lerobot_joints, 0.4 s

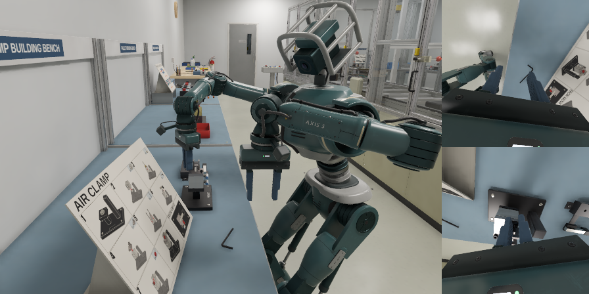R joints 108 11 -108 76 -69 81 50, 502 -14 129, -1 0 -100, 20 -98 -1, 14. L joints 118 76 -104 114 101 -99 -64, 382 358 180, 1 0 -100, 98 -21 1, 50. Torso joints 337. Base. Camera 661 1001 517, -25 -92 -30, -97 26 0
{"right_j1.pos": 107.7, "right_j2.pos": 10.5, "right_j3.pos": -108.1, "right_j4.pos": 76.4, "right_j5.pos": -68.6, "right_j6.pos": 80.6, "right_j7.pos": 49.6, "right_grip.pos": 12, "left_j1.pos": 118.3, "left_j2.pos": 75.7, "left_j3.pos": -103.7, "left_j4.pos": 113.6, "left_j5.pos": 101.4, "left_j6.pos": -99.5, "left_j7.pos": -64.3, "left_grip.pos": 45, "t1.pos": 336.9, "forward.pos": 0.0, "left.pos": 0.0, "turn_left.pos": 0.0}

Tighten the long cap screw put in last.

{"right_j1.pos": 107.9, "right_j2.pos": 10.5, "right_j3.pos": -108.3, "right_j4.pos": 76.4, "right_j5.pos": -68.4, "right_j6.pos": 80.4, "right_j7.pos": 51.8, "right_grip.pos": 1, "left_j1.pos": 118.3, "left_j2.pos": 75.7, "left_j3.pos": -103.7, "left_j4.pos": 113.6, "left_j5.pos": 101.4, "left_j6.pos": -99.5, "left_j7.pos": -64.3, "left_grip.pos": 45, "t1.pos": 336.9, "forward.pos": 0.0, "left.pos": 0.0, "turn_left.pos": 0.0}
